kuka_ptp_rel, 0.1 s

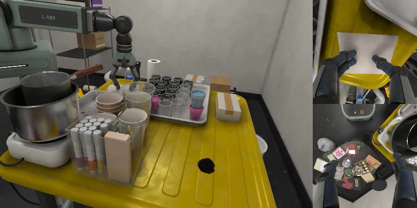R joints -25 109 177 0 -109 -65, 561 73 241, 0 0 -100, 0 100 0, 126, tips 0 -75 146, 12 74 147, -12 74 147. L joints 61 86 4 0 -88 5, 253 532 18, -1 -3 -100, -42 -91 3, 36, tips 0 26 146, 12 -27 146, -12 -27 146. Torso joints 633. Camera 998 258 338, -77 45 -45, 49 87 4

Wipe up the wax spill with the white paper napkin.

L: GRIP(26.9)
L: SET_thumb({thumb_x 0.0, thumb_y -2.2, thumb_z 0.0})
L: SET_index({index_x 0.0, index_y 1.6, index_z -0.3})
